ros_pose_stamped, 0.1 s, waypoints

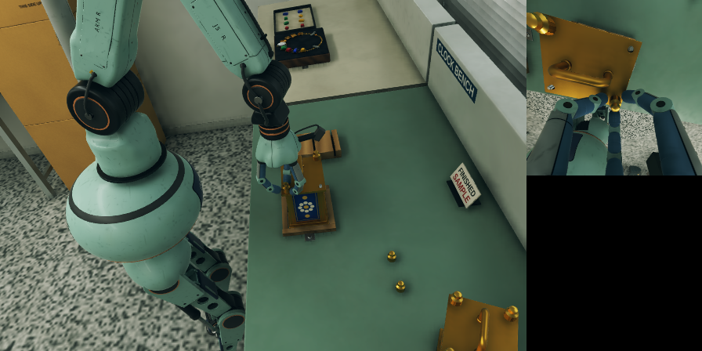R 287 -209 144, -1 0 -100, -59 -80 0, 24, tips 0 -19 146, 21 9 147, -15 9 146. Base. Camera 121 -826 755, 15 73 -66, 93 -34 -17
pose: {position: {x: 0.2866, y: -0.2094, z: 0.1443}, orientation: {x: 0.950, y: -0.312, z: -0.004, w: 0.001}}
gripper: {position: 0.0235}
thumb: {thumb_x: 0.0000, thumb_y: -0.0193, thumb_z: 0.1464}
index: {index_x: 0.0209, index_y: 0.0089, index_z: 0.1467}
middle: {middle_x: -0.0147, middle_y: 0.0090, middle_z: 0.1456}
base: {forward: 0.0000, left: 0.0000, turn_left: 0.000}

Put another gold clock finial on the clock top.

pose: {position: {x: 0.2865, y: -0.2093, z: 0.1453}, orientation: {x: 0.950, y: -0.313, z: -0.004, w: 0.001}}
gripper: {position: 0.0270}
thumb: {thumb_x: 0.0000, thumb_y: -0.0222, thumb_z: 0.1464}
index: {index_x: 0.0192, index_y: 0.0103, index_z: 0.1467}
middle: {middle_x: -0.0187, middle_y: 0.0110, middle_z: 0.1462}
base: {forward: 0.0006, left: -0.0002, turn_left: 0.000}
